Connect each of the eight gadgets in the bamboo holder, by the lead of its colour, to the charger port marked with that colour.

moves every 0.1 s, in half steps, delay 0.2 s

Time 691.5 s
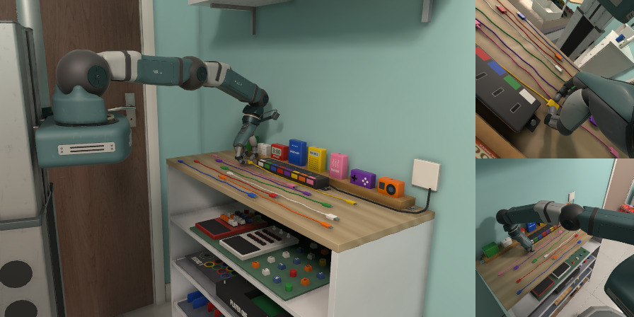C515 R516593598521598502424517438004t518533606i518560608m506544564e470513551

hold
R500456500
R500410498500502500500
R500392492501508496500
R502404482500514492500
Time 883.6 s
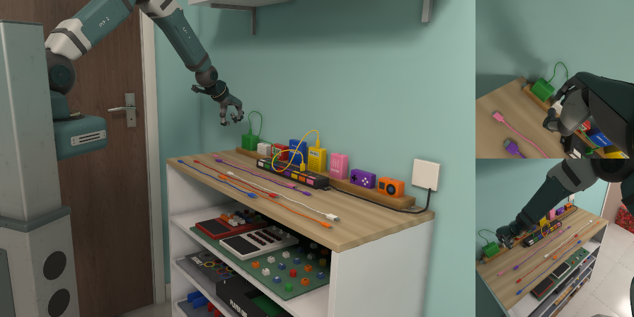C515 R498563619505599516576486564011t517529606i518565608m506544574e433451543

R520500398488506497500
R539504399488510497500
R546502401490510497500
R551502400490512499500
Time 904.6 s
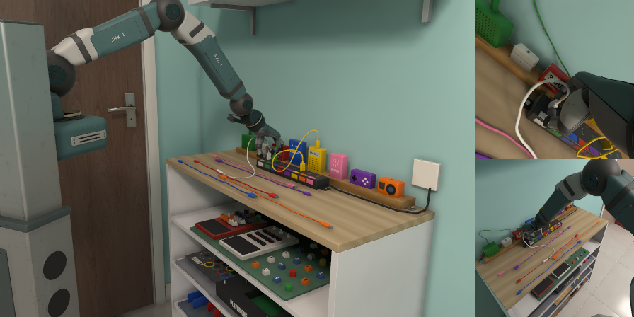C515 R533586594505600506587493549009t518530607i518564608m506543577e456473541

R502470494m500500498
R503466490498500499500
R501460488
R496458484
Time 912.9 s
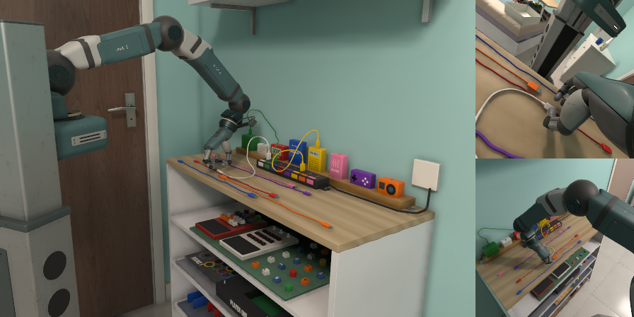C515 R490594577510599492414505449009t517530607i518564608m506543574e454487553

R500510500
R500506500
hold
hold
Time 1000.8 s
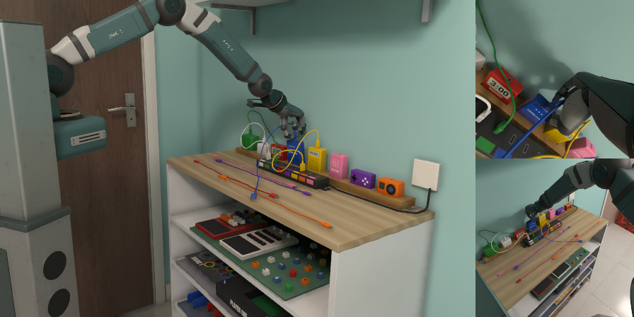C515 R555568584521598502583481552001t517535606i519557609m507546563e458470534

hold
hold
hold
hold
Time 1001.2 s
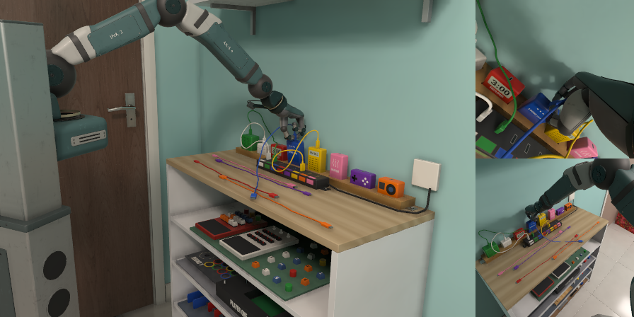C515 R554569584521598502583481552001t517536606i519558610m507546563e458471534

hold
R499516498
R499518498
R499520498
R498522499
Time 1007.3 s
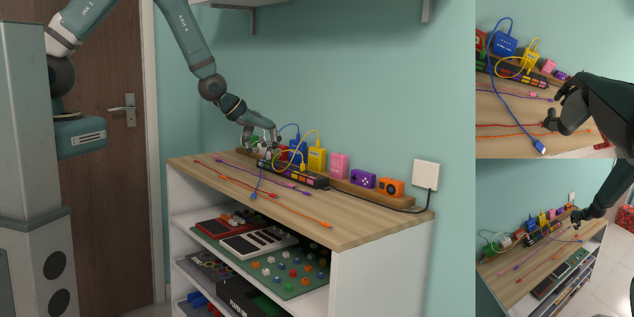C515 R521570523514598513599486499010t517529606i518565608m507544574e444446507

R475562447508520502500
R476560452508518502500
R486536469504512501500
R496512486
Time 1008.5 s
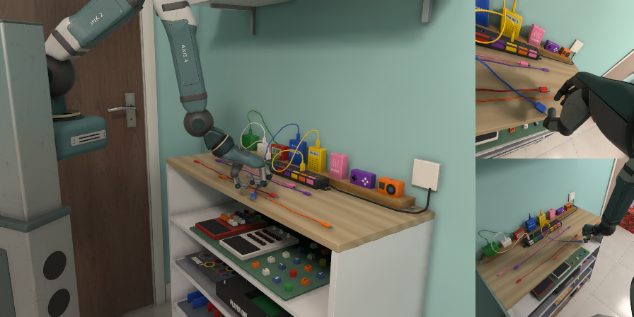C515 R515591513513598515598490486010t517529606i518565608m507544574e457459504

R500516506498498499500
R499514502
R500512500
R500506500500500500500
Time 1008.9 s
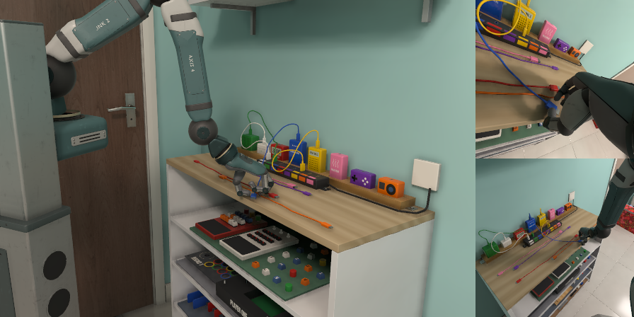C515 R516596515511598513599490490010t517529606i518565608m507544574e460462506

hold
hold
R500502500t501505501i501495500
hold
Ri500495500
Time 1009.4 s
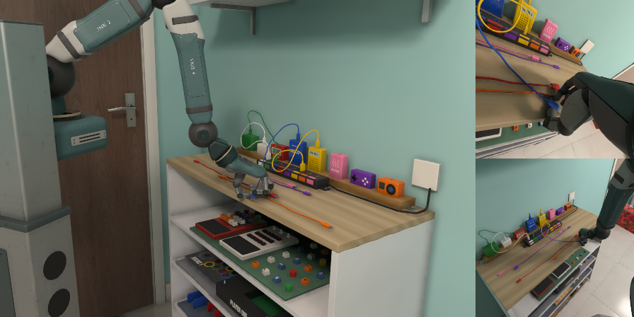C515 R516597515511598513599490490010t517529606i518565608m507544574e461463506

Rt499500500i500499499
Rt500500499i500497498
Rt500503498i501495497m500500497
Rt500505497i501493497
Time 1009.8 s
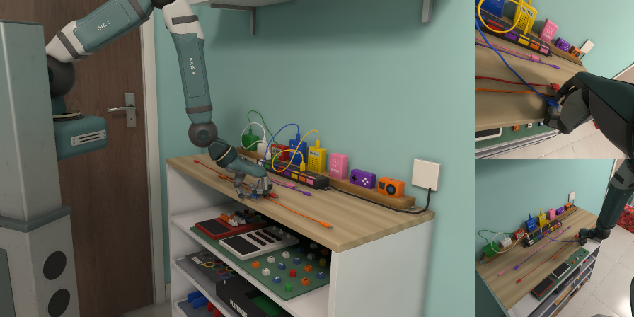C515 R516597515511598513599490490005t518532607i518561608m507544574e461463506

Rm500500497
Rt500507497i501493497m500500497
Rm500500497
Rm500500497
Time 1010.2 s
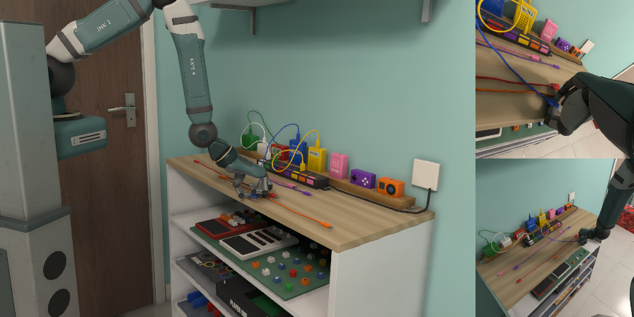C515 R516597515511598513599490490004t518533606i518560607m507544571e461463506

Rm500500497
hold
R500498500m500500497
R500490500
R500482500
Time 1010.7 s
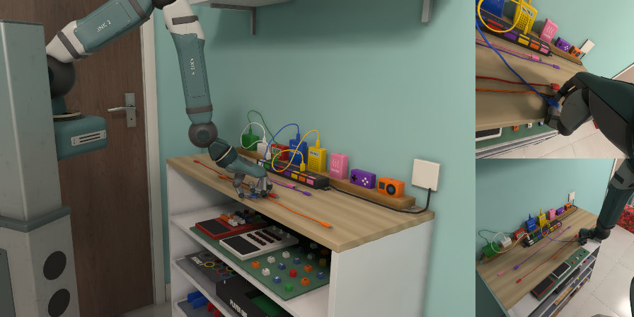C515 R516597515511598513599490490004t518533606i518560608m507544566e461463506

R500480500t501506497m500501498
R500484500
hold
hold
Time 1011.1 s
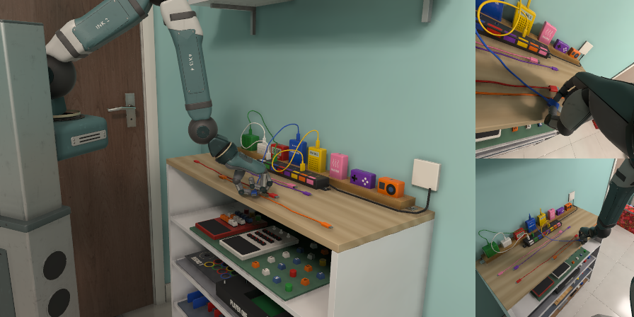C515 R516594515512598513599490490004t518533606i518560608m507544564e458460505

hold
hold
R515472506494492500500
R532444511487484501500
R555442518483478501500
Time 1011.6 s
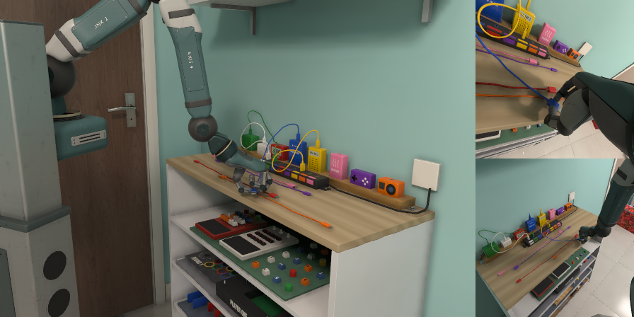C515 R516593515511599513599490491005t518533606i518560608m507545563e457458506

R575458523481474503500
R590472527481474503500
R594478528481474503500
R594480528481474501500
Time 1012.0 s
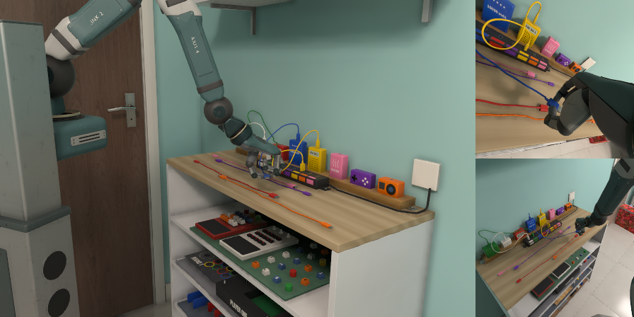C515 R529582518509600501599491509005t518533606i518560608m507545563e455456507

R591484530481474501500
R586494532482474499500
R582504533484476500500
R578512534484476500500
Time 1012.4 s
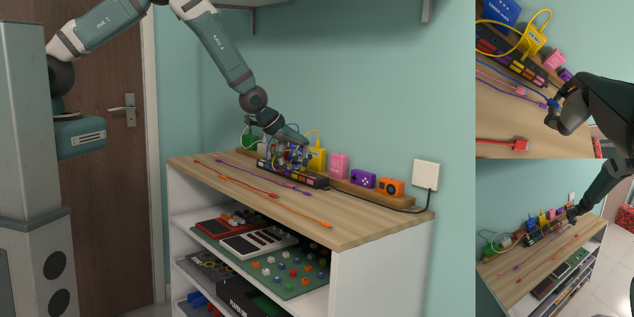C515 R549578524508599489596496529005t518533606i518560608m507545563e461463510

R569516534485478500500
R541512524492486498500
R514504510
R499496502501500498500
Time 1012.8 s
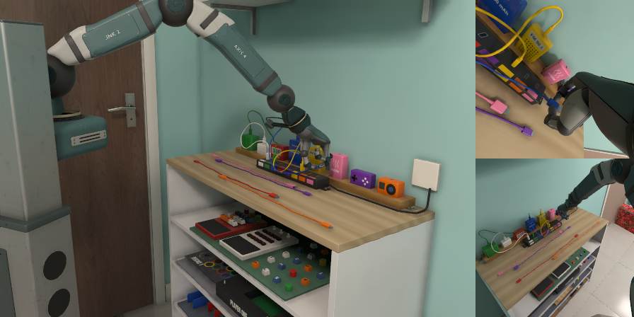C515 R565581531510597479589501545005t518533606i518560608m507545563e467475514

R498498499
hold
hold
hold
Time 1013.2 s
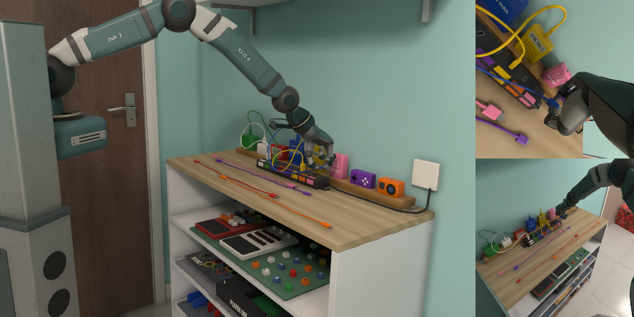C515 R566581531511597479589500546005t518533606i518560608m507545563e467475514

hold
hold
R500514500
R501530498
R501534498
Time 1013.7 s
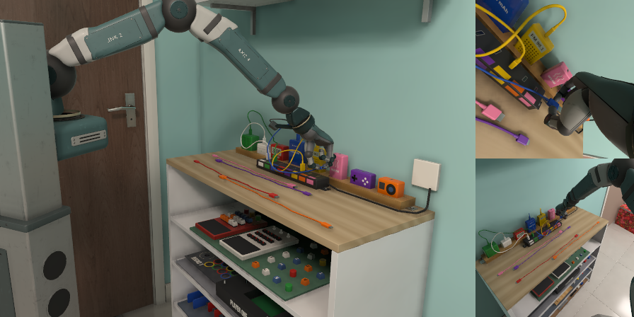C515 R566581531511597479589500546005t518533606i518560608m507545563e467476514

R500530500
R500522500
R500516500
hold
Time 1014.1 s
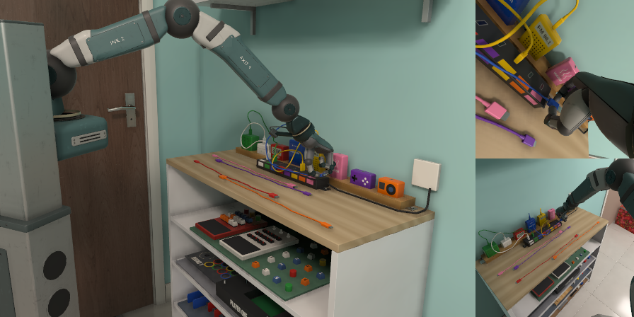C515 R566588531511597479589500546005t518533606i518560608m507545563e469480514

hold
hold
hold
R500506500
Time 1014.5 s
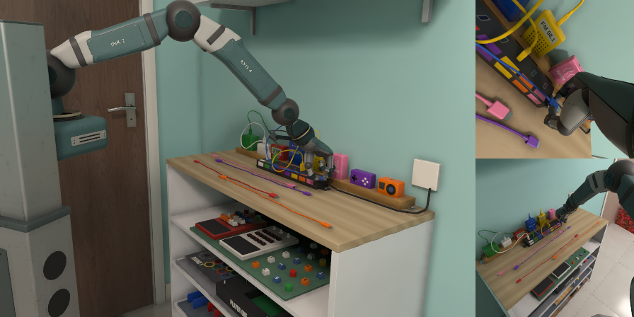C515 R566589531511597479589500546005t518533606i518560608m507545563e469481514

R501508498t500505497i501494498
R501510498i501495498
R501510498t500504498i501495499
R501508498
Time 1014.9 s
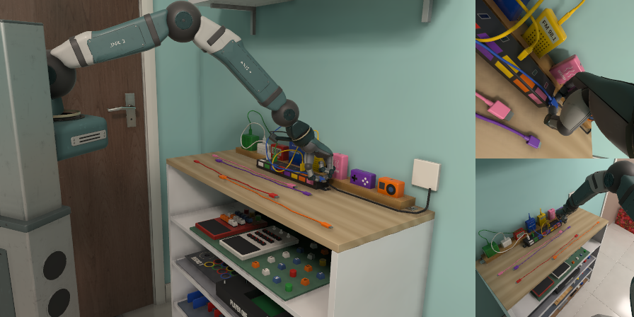C515 R566590531511597479589500546004t518533606i518560608m507545563e470481514

R501508498t500503498i501495498
R500508500
R500510500
R500508500i501496498
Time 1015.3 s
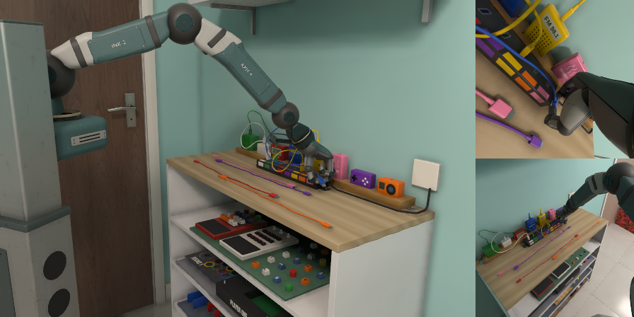C515 R566592531511597479589500546004t518533606i518560608m507545563e470483514

R498508499m500500501
Rt500502499
Ri500496498
hold
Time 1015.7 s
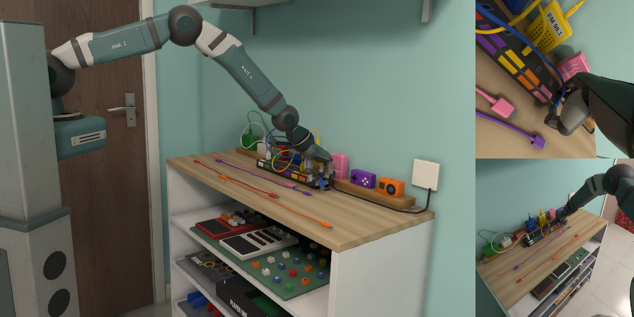C515 R566594531511597479589500546004t518533606i519560609m507545564e471484514

Rt500500499i500497499m500500502
Rm500499503
hold
Rt500501500
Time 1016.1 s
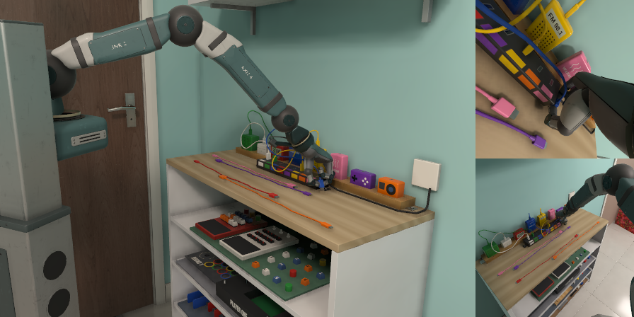C515 R566594531511597479589500546005t517533606i518560609m507544565e471484514

hold
Ri500497498m500500501
Rt500502499
R500498500i501496498m500500499
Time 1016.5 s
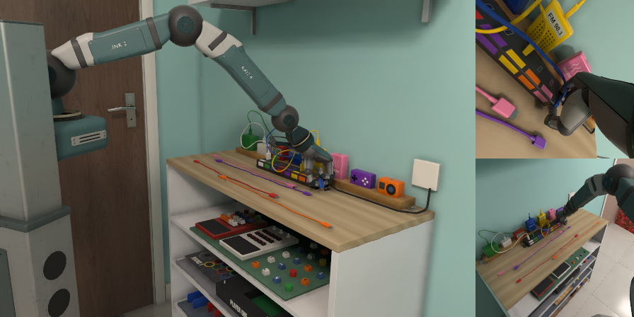C515 R566594531511597479589500546004t517533606i518560609m507544567e471484514

hold
R501496498
R503490497
R503480497m500501499
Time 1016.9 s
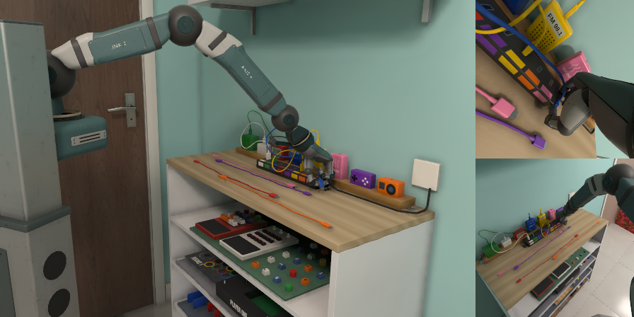C515 R566593531511597479589500546004t517533606i518560608m507544566e470483514

R501466498
R496456499t501503499
R480448497m500500499
R462440494502502501500
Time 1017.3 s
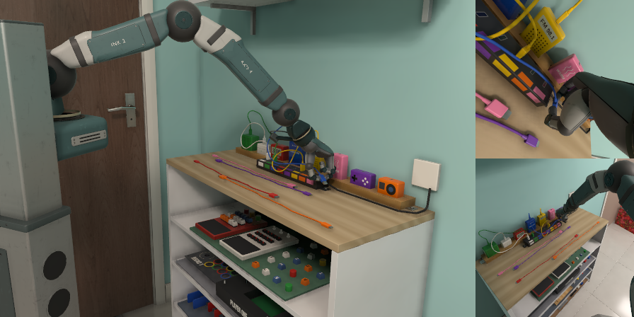C515 R566587530511597479589500546004t517533606i518560608m507545565e469479514

R434440490504506501500m500500499
R413448490506506502500t500504498i500495497m500500499
R406462511506504502500i501494497m500500499
R407474536506498502500t500505497m500500499
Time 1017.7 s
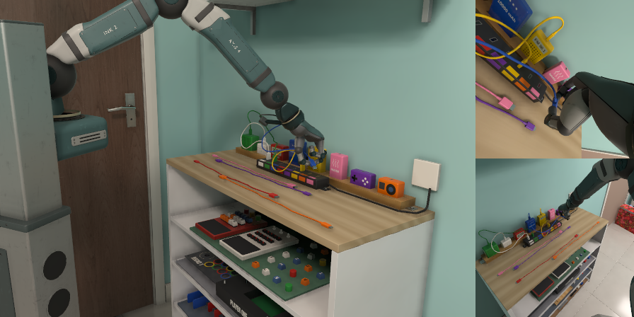C515 R553575528511598481590499543004t518533606i518560608m507545564e460463512

R416486562506494502500t500506497i501493496
R425496577506490502500
R429500584506488502500
R432500587506488502500t501506497
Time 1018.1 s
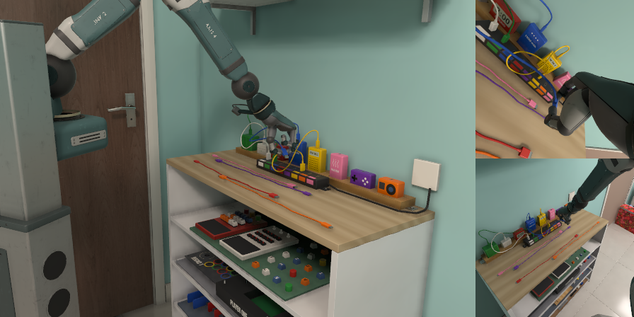C515 R535571540511598486589497546004t518533606i518560608m507545563e450453516

R440506589506488502500
R456512590505488504500
R484524581505492504500
R511532572506496502500
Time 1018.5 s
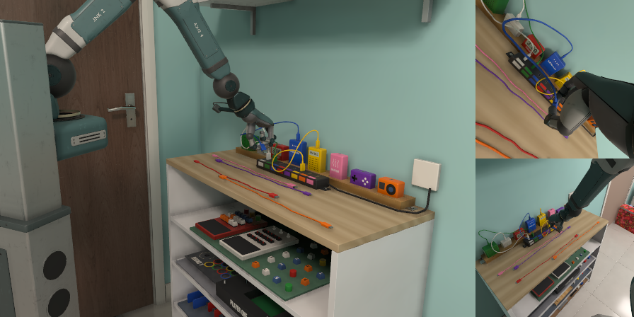C515 R523572558511599491584496554004t518533606i518560608m507545563e446451524

R531536561506498502500
R540534551504500501500
R543526541504502501500
R543518533504502501500
